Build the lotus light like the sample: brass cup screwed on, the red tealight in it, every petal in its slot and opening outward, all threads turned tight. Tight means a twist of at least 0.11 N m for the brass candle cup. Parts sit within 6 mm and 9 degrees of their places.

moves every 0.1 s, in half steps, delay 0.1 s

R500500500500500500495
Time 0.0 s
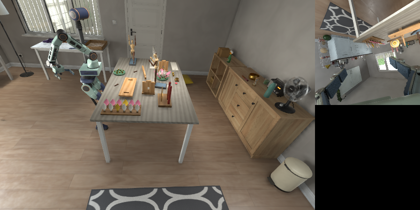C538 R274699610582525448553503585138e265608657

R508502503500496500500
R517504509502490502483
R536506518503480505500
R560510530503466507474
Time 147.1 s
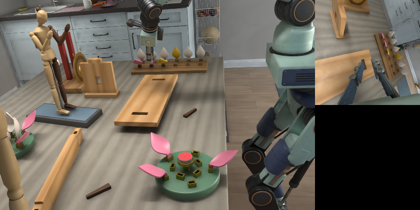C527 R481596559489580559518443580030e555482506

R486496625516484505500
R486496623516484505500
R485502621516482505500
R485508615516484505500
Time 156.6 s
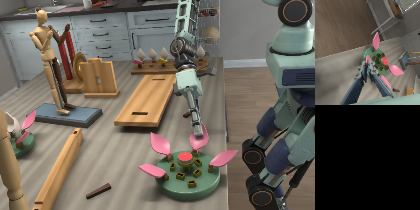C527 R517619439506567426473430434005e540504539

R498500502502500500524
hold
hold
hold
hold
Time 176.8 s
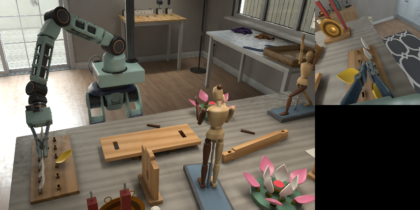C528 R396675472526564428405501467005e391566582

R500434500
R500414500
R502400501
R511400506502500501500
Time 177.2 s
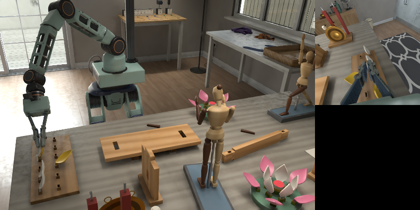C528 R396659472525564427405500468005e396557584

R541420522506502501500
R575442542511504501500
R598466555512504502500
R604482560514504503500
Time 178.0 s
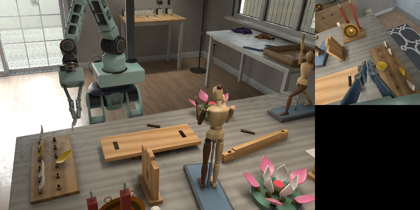C528 R431640493519576438404502473005e427531601

R611488564517504502500
R608488565517504502500
R606490564515504501500
R609492563513504500500
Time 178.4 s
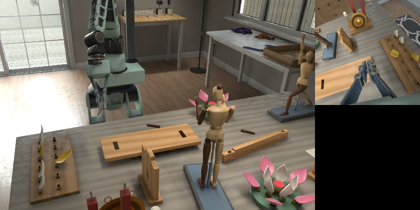C528 R454638507515583447403502476005e443525612

R609492563512504499500
R608494565511504501500
R608494565509506500500
R605496566507506499500
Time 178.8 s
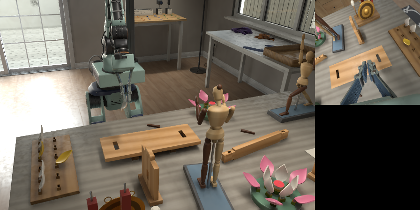C528 R478636522512587453402503479005e450523622

R605498566504504497500
R607500567501504498500
R609500568501506498500
R607502567501506498500
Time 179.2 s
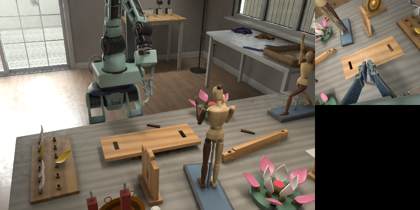C528 R501635536511588454401503483005e453522627

R607504567499504497500
R606504568496504498500
R604506569494506499500
R605508567492506498500
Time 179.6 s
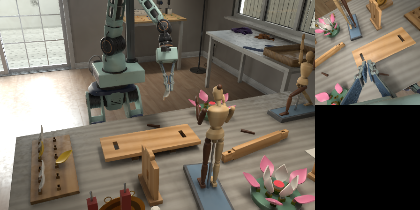C528 R525636551509587452401503487005e460523627

R605510567490506497500
R605510567488504496500
R604512569486504497500
R604512569486506497500
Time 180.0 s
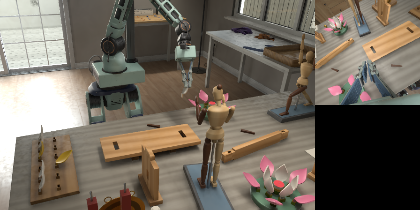C528 R548638566508583444401504491005e473526628

R604512569485506499500
R604512569485504499500
R604512569485504499500
R603512566485504499500
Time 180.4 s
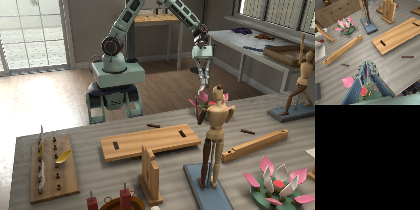C528 R571641582506576435400503495005e493535632

R601512566485504499500
R600516567485504499500
R588534561486502497500
R572554548488500498500
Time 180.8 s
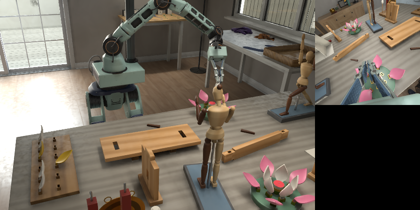C528 R592644597503568427400503499005e512551640

R540572524
R513580505
R501560498
R498538499
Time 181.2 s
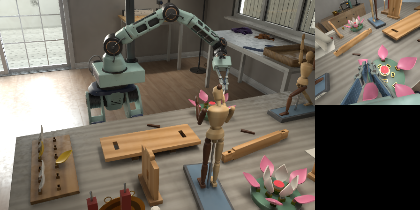C528 R600660602503564424400503499005e523567647

R500518500
R501508498
hold
R498502499
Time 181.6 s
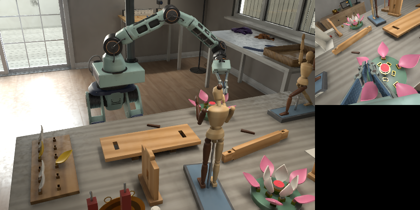C528 R600664602503565424400504499005e524570647

hold
hold
hold
R500508500499500497500
R498518499
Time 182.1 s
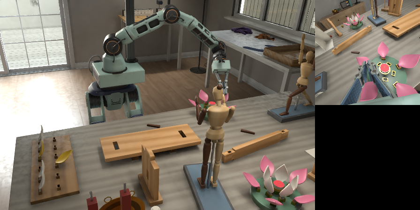C528 R600664602503565424400504499005e524570647

R498530499
R500532500
R500526500499500497500
R499518502
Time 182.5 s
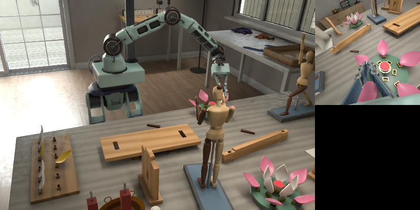C528 R599670602504564424400505499005e526573647

R499510502500498500500
R500506500
hold
R500502500
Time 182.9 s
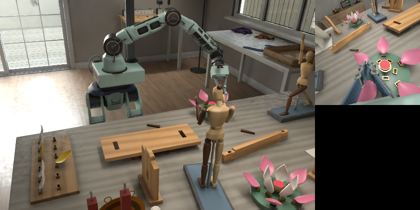C528 R599672602505564423400506498005e526574648

hold
hold
hold
R500500500500500500524
hold
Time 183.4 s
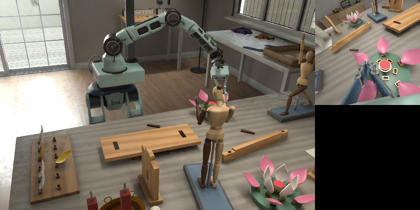C528 R599673602505564423400506498005e526574648

hold
hold
hold
hold
R500492500
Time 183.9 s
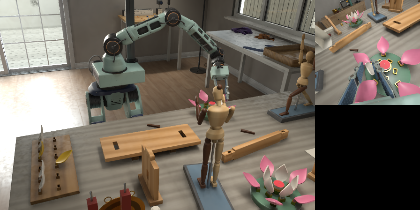C528 R599673602505564423400506498030e526574648

R500480500
R500456500
R498428499
R480418487504500500500
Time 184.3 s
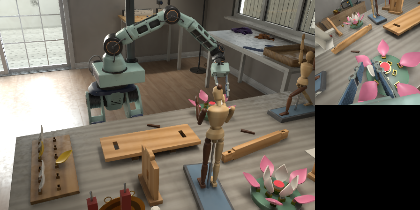C528 R599665602505564423400506498030e525571648

R451428469509498500500
R424442450512498499500
R406462443513496500500
R399476439515496501500
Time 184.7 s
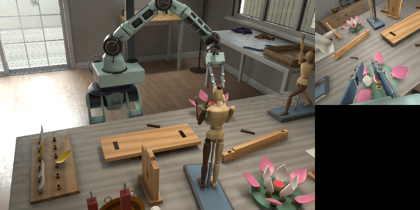C528 R587651594508569428400507496030e513553643

R396480435517496502500
R398480436517496502500
R396478435515496501500
R397478438515496501500
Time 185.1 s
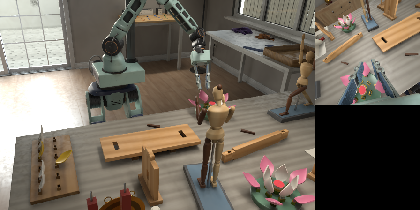C528 R565646580510577437401507492030e494536634

R395478437517496502500
R398480436517496502500
R400482437515496501500
R400482437512496502500
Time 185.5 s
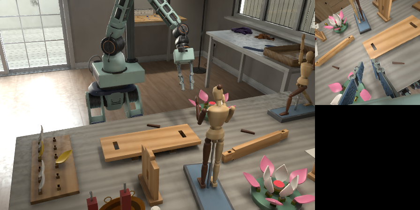C528 R542641566512585448401508489030e474526629

R399484434510496503500
R400486433510494503500
R400490433508494502500
R398492432505496503500
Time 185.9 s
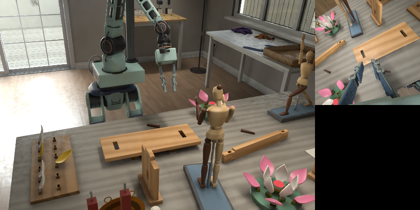C528 R520638551514589456401508486030e459523628

R398494432504496502500
R403496432503494504500
R400498428501494503500
R399500426499494502500
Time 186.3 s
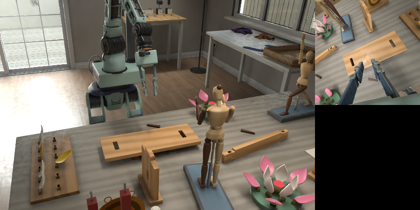C528 R498637536514590459402508483030e453522627

R399502426496494503500
R402506425494496503500
R402510425492496502500
R402512425490496502500
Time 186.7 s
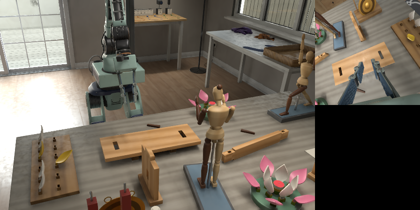C528 R476638519515589457402507479030e451523620

R402514425488496501500
R405516424488494501500
R407518423486494501500
R407520423484496500500
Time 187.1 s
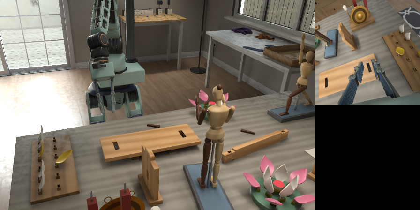C528 R455641502517586451403505475030e446526607

R407522423482496499500
R409522424483496498500
R409522424483496498500
R410522422482496499500
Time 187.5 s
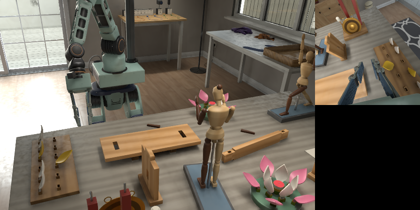C528 R434646485520579442404504472030e431534594

R410522422480496499500
R411522421481496497500
R408524421483496498500
R423534432485496499500
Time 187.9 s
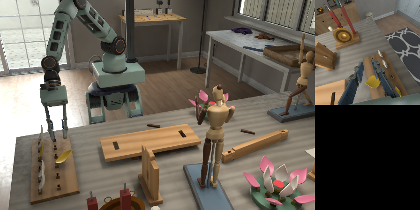C528 R413651467523570433405502469030e411547585

R442550446488496498500e439580470
R461552463489498499500e453568477
R487540482e470542488
R503524495
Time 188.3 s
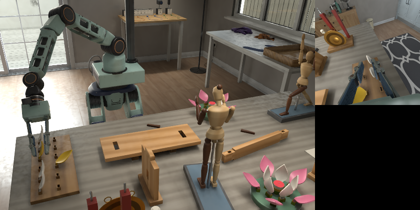C528 R401661457526564428406501467030e398563578

R504512500
R502506501
hold
hold
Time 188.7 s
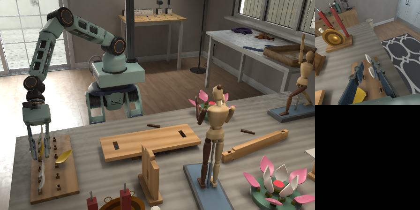C528 R402663457525564427405500467030e396566577

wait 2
R501510498
R501522498
R501540498
R501548498
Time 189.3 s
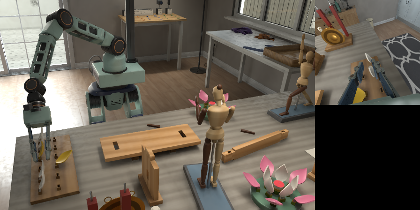C528 R402667457525564428406500467030e395568577

R501540498
R499522497498500499470
R500512500
R500508500
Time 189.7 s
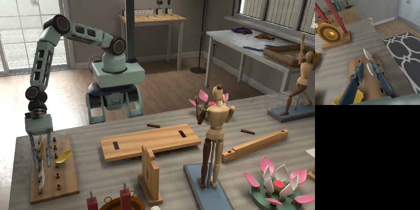C528 R402674456526564427406500467022e391574576

hold
hold
hold
hold
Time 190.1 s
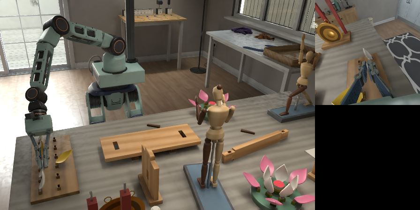C528 R402675456526563427406501467005e390575576

R502488501
R500468500
R500434500
R500414500
R502400501
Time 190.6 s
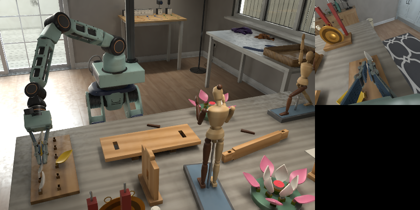C528 R402668456526563427406500467005e393570577

R510400507502498501500
R539426528506494501500
R570454551510490503500
R589480566512488504500
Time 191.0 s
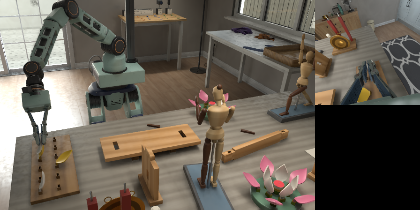C528 R406648459527565429406501465005e404555581

R599494574513486505500
R603502575515484506500
R603502578515484506500e565454528
R602502577513486505500
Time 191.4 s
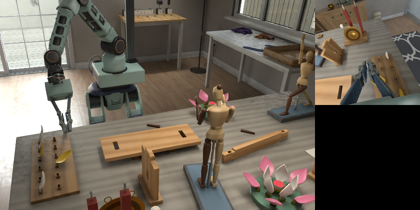C528 R427645475530572438410500456005e414542589

R601502574513486505500
R601502574515484506500
R601502574515484506500
R603502575512486507500
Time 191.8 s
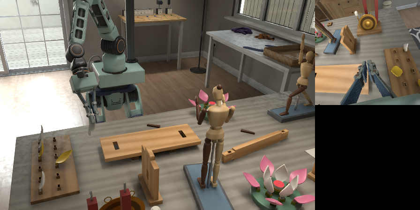C528 R449645492533579449415501447005e428534596

R600502576512486507500
R600500576511486506500
R600500576509486505500
R597500577509486505500
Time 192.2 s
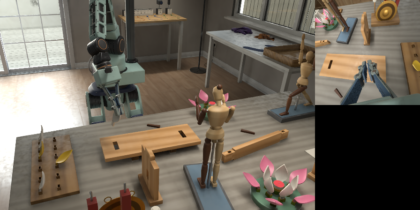C528 R471645509533585459421502439005e439528604

R599500578507484504500
R597500577505484503500
R598500580504486500500
R596500579503486499500
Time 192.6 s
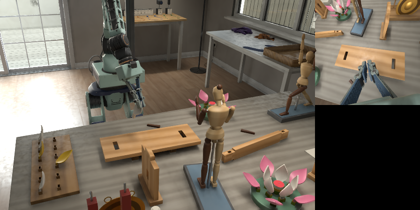C528 R493645527534588467428502430005e447525612

R596500579503486499500
R598500580501486498500
R596498579499486497500
R594500582498486495500
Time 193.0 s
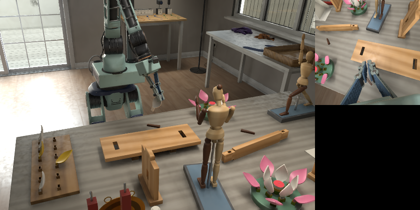C528 R514645544537588471436503423005e452524618

R593500581498486492500
R594498582496486491500
R596496583494486490500
R595498585495486488500
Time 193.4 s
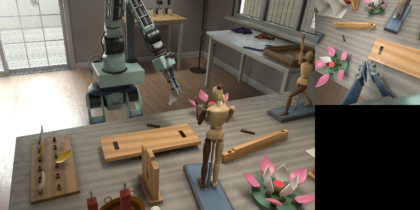C528 R534645563544586473444503417005e456523622

R592500586494486486500
R594498587494486486500
R596498588492486485500
R597498590493486483500
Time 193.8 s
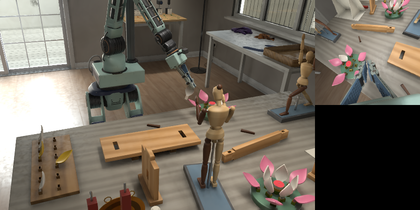C528 R554645581555580474453504412005e462524624

R593498589493486483500
R592496586495486484500
R590502587495486484500
R577520576494486486500
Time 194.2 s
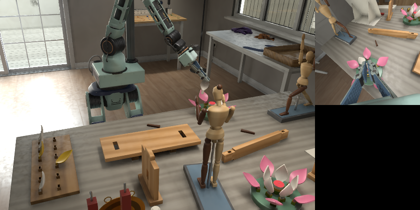C528 R575645601567571477463504407005e474527626

R564542562495490488500
R537568533499494493500
R512580511e568550455
R501562498
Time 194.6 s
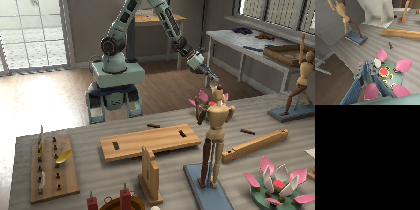C528 R589654614573565479470504405005e490534624

R497540496
R498520499
hold
R500502500
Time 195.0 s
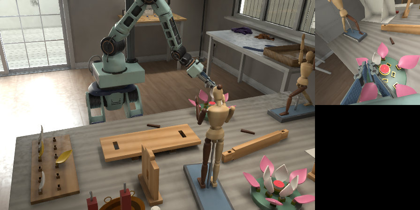C528 R589664614574564480471505405005e497541618

R500502500
hold
hold
hold
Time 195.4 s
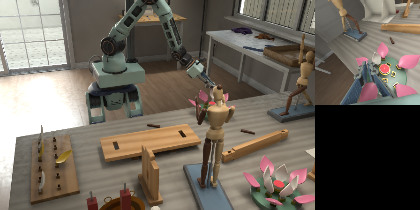C528 R589664614574564480471505405005e497541618

R500510500500498500500
R499520502
R500528500501498498500
R497532501
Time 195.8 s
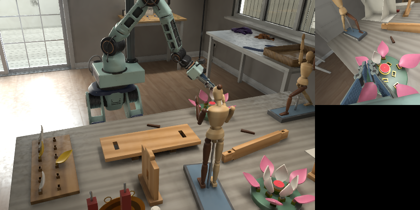C528 R589667614574564481471505404005e499542617

R500526500
R497520501
R500510500
R500506500
